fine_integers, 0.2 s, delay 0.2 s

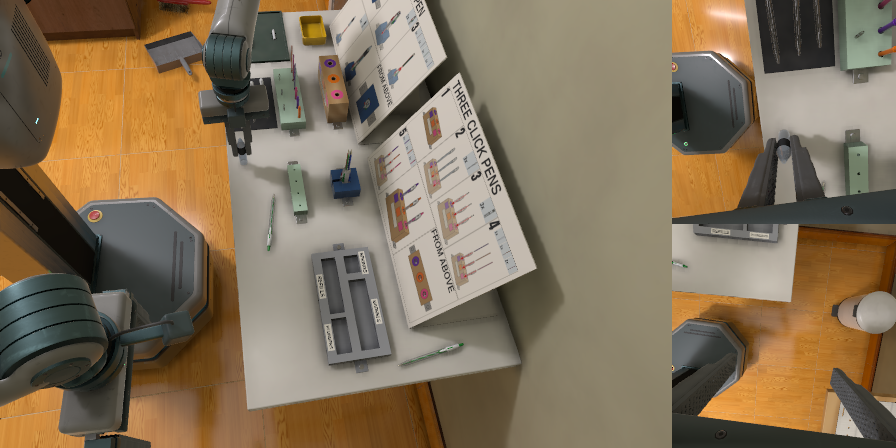R 346 -534 287, 0 0 -100, 0 -100 0, 128. L 459 0 62, 0 0 -100, 100 10 0, 18. Camera 528 -656 922, 12 46 -88, 99 -11 8
34635,-53374,28711,-31400,7,33,12800,45940,-18,6215,21102,23261,-31,1751

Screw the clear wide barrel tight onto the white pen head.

34611,-53372,28696,-31409,3,11,12800,47239,-418,15319,20409,23864,-19,1259
